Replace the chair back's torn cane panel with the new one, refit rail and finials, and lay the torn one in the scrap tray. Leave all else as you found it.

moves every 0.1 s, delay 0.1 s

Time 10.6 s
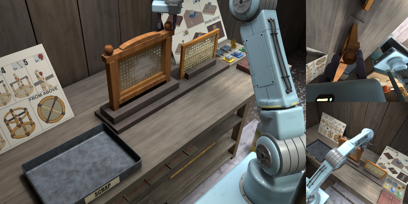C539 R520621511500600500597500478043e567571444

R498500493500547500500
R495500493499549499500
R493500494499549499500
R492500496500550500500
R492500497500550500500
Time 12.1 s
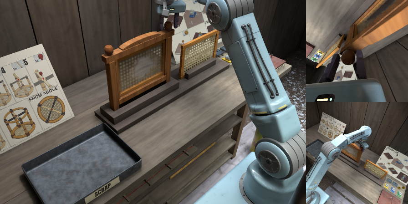C539 R511621512500600500400500500043e548575440

R503501510499557499500
R505500508499556499500
R506500507500557500500
R509500505500557500500
R510500504499556500500
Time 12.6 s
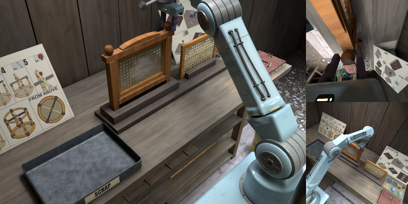C539 R514621517500600500453500588043e543579441

R509501502499555500500
R509500499500554500500
R509500497500554499500
R509500496499555500500
R507500495499555500500
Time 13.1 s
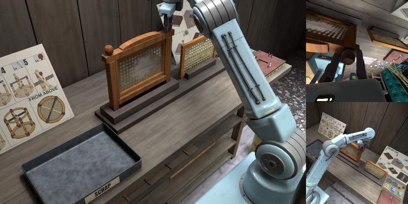C539 R519621517500600500552500585043e540578438

R506499493500554500500
R504500491500556499500
R502500490499556499500
R500501492499550500500
R496501495500535500500
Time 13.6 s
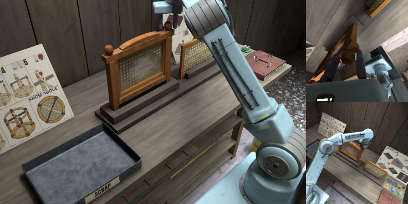C539 R521621512500600500600500498043e532579432

R495500498500520500460
R497500499500508500460
R500500500500502500460
R500500500
hold
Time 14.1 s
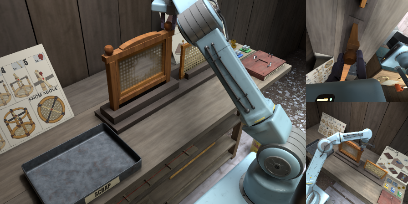C539 R520621511499600500596500471029e530580431

hold
R500500501500494500500
R500500502500481500500
R500500504501467500500
R499500506501453500500
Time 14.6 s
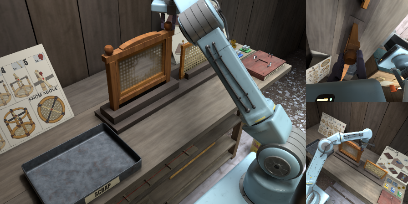C539 R520621512500600500600500491028e533579432

R498500506501445500500
R497500506501443500500
R496500505500443500500
R494500505500444500500
R494500503500445501500
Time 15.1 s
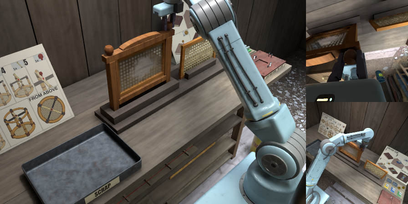C539 R518621515500600500560500580028e540578437

R494500501500445501500
R493500500500445501500
R493500499500445500500
R494500498501445500500
R495500496501445501500
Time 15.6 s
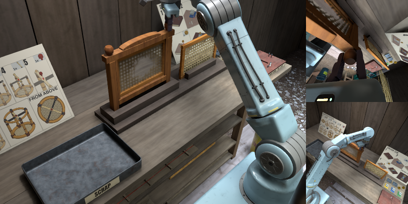C539 R515621516500600500461500592028e545577440

R495500495500446501500
R496500495500446500500
R497500495501446500500
R499499494501445501500
R501499493500445501500
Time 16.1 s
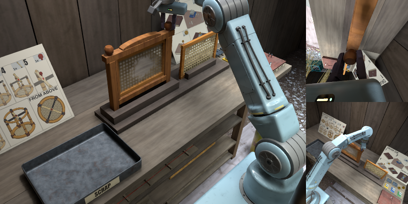C539 R512621513501600500401501513028e549574440

R502499494500446501500
R503499494500446501500
R504499495500446501500
R505499496500447501500
R506499497500448501500
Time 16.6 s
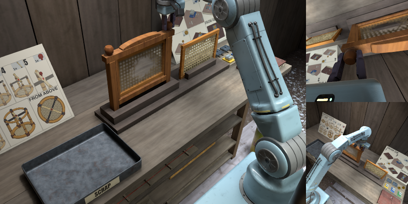C539 R514621510501600500438500421028e556571439

R507499498500448501500
R507499499500449501500
R507499500501449501500
R506499501501448501500
R505499503500448500500
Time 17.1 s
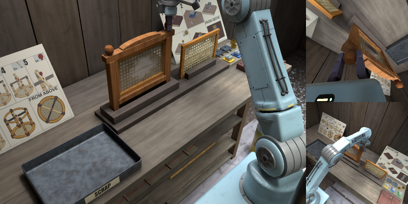C539 R517621509500600500531500405028e562570440

R505499504500449500500
R504499505500449501500
R503499505501450501500
R502499505501456501500
R501499503500469501500
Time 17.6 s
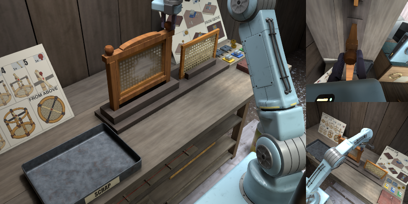C539 R519621511501600500595500469028e566571444

R500499502500482501500
R500499501500492501500
hold
hold
R500499500500501501514
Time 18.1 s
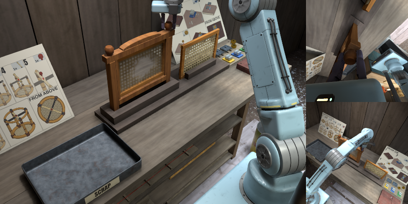C539 R520621512500600500600500493028e566572445

hold
hold
hold
R500501499500502500500
R502500497500513500500
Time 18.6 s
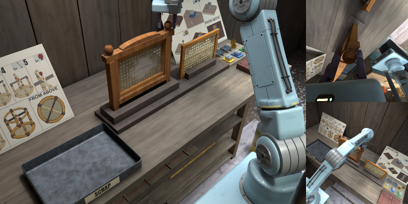C539 R520621512500600500600500492042e567572445

R504500495499526500500
R502500494499538500500
R498500493500547499500
R495500493500550499500
R493500494500550500500
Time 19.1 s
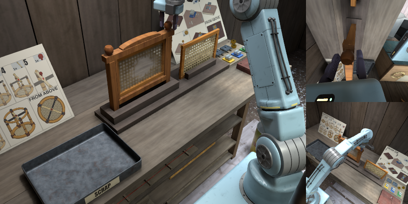C539 R520621509500600500575500434042e564569440

R492500496500550500500
R492500496499549500500
R492500498499550499500
R491500501500551499500
R490500502500552499500
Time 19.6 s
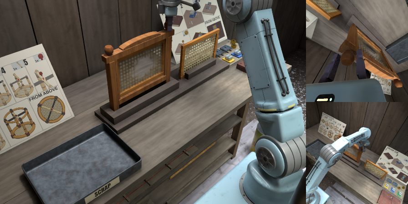C539 R516621507500600500490500401042e558569438

R492500503499553500500
R493500505499554500500
R493501507500554500500
R495501508500555499500
R497500509499555499500
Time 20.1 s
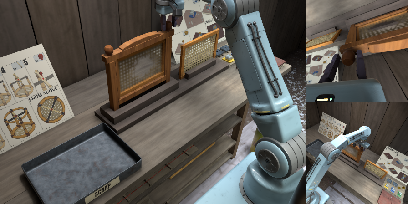C539 R512621510500600500410500456042e550573439

R499500510499556500500
R501500510500557500500
R503500510500558500500
R505500509499558500500
R507501507499557500500
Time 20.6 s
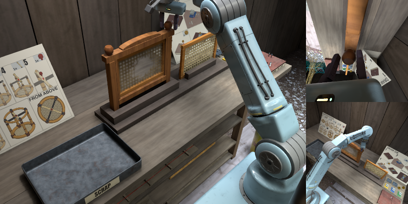C539 R512621515500600500419500559042e545578441

R508500505499556499500
R508500504499555499500
R509501502500555500500
R510500499500554500500
R510499497500555500500
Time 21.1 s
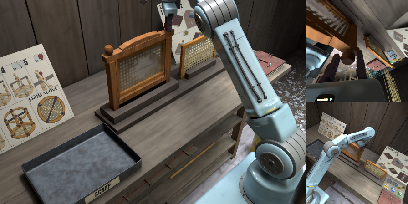C539 R517621517500600500511500599042e541578440

R509500497499555500500
R507500495499555500500
R506501493500555500500
R504500491500556499500
R503499490499557499500
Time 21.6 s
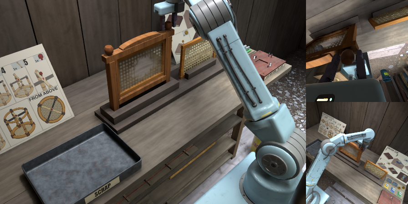C539 R521621514500600500591500541042e536578434

R500500492499551500500
R496501495500537500500
R495500497500522500460
R497501499500509500460
R499501500500502500460
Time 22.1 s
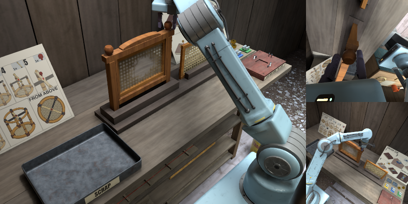C539 R520621511500600500596500472040e530580431

R500500500500500500464
hold
hold
R501500501500495500500
R501500503500482500500
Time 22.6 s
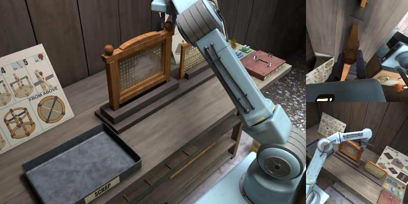C539 R519621511499600500596501472029e530580431

R501500505500468500500
R500500506501455500500
R499500507501446500500
R497500506501443500500
R496500506501443500500
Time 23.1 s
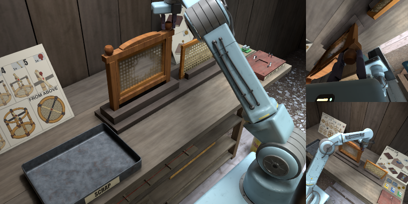C539 R519621514500600500589500546029e537578435

R495499504500444500500
R494499503500445500500
R493499502500445501500
R493499500500446501500
R493499499500445501500
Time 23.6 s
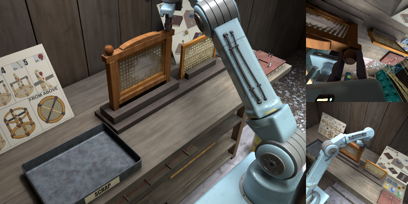C539 R516621516500600500503500600029e543577439

R493499497501445501500
R494500496501446500500
R495500495500446500500
R496500494500446500500
R497499493500445501500
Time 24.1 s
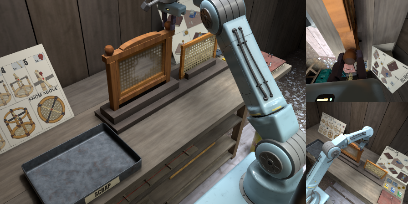C539 R513621514500600500416501554029e547575440

R498499493500445501500
R500499493501445501500
R502499493501445501500
R503499494501445501500
R504499495500446501500
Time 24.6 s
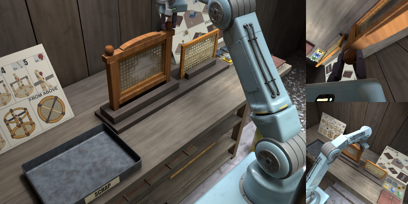C539 R513621511500600500411501454029e553572439

R505499496500448501500
R506499497500447501500
R506499498500448501500
R507499499500448501500
R507499501500448500500
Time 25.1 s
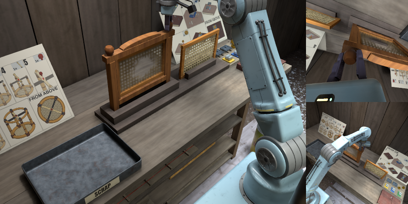C539 R516621509500600500490500401029e559570439

R507499502500448500500
R506499503500449501500
R506499504500449501500
R505499505500450501500
R504499506501450501500
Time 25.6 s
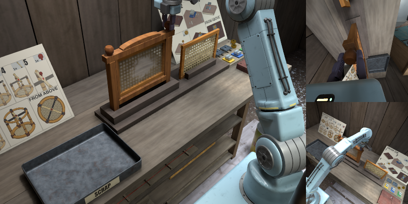C539 R519621510500600500577500436029e564570443

R503499505501455501500
R502499504501468501500
R501499503500480501500
R500499502
hold
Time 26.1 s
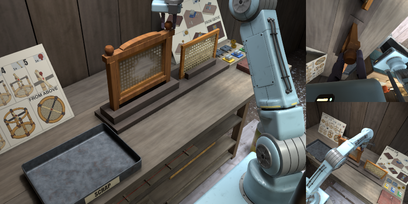C539 R520621512500600500600500492029e566572445

hold
R500499500501500500514
hold
hold
hold
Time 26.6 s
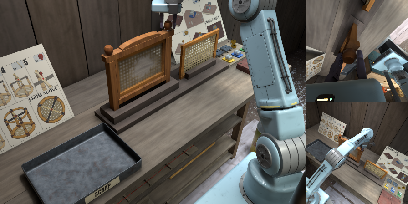C539 R520620512500600500600500493043e566572445

R500500500500502501500
R502500498500512500500
R504500495499525500500
R502500493499537500500
R499500493500546500500
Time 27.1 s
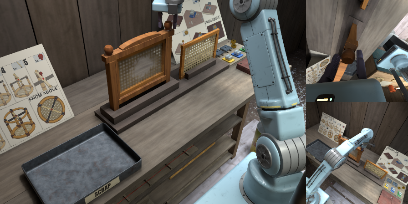C539 R521620511500600500594500467043e566570442

R495500493500550500500
R493500493499550499500
R492500495499550499500
R491500497500550500500
R492500499500550500500
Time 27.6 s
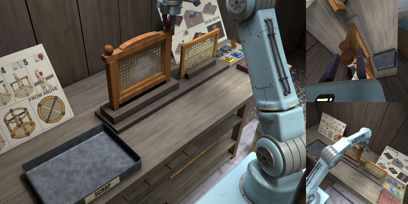C539 R518620507500600500529500404043e561568438

R492500500500550499500
R491501502500551499500
R491500503499554500500
R492500505499554500500
R493501507499554499500
